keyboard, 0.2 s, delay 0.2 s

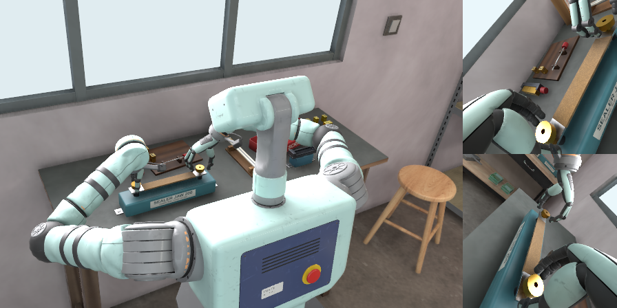R -21 845 1170, 1 100 0, -98 1 -21, 40, tips 13 13 105, 18 65 105, 4 65 105. L -202 845 1063, -1 100 0, 21 0 -98, 39, tips 13 -13 105, 17 -66 105, 3 -65 105. Base. Camera 1787, 5 56 83, 100 -9 0

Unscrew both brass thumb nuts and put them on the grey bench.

R> s1 e22 L> e21
